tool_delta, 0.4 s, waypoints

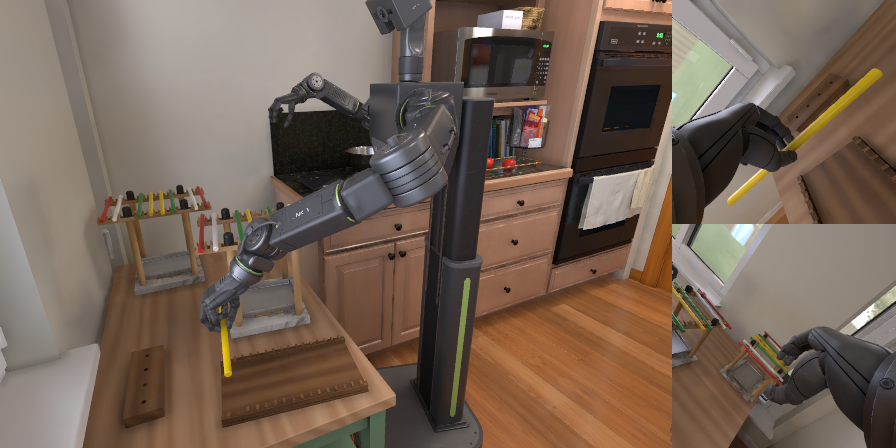R -203 122 1398, -30 92 -24, -73 -39 -57, 38, tips 12 13 105, 20 64 106, 5 65 106, -8 34 56, -18 33 50. L -233 443 635, -2 100 -1, 96 2 29, 7, tips 13 -29 104, 20 -49 105, 5 -48 105, -8 -34 51, -17 -33 45. Base. Camera 614, -1 35 94, 100 2 0

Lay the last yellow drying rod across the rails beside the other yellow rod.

R500500500500500500499t500500500i500500500m500500500r500500500l500500500 L520505370502500500493t501484494i499507497m500507497r500500498l500500498 B500500500
